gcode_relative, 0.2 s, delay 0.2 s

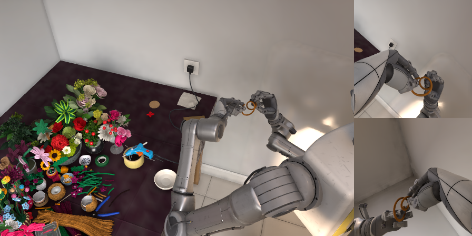R 511 -33 319, 6 92 38, 55 -35 76, 0, tips 18 44 133, 25 58 135, 6 57 134, -11 47 60. L 511 27 315, -3 -93 -36, -100 3 2, 0, tips 18 -44 133, 25 -61 135, 6 -59 134, -11 -47 60. Camera -210 648 1176, 64 -30 -71, -42 -91 0

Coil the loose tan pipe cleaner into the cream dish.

T1 G91 G1 X-12.3 Y0.0 Z4.2 A1.5 B-6.0 C-1.4 S0.0
T2 G91 G1 X-7.0 Y-0.6 Z1.3 A-2.7 B8.6 C0.4 S0.0
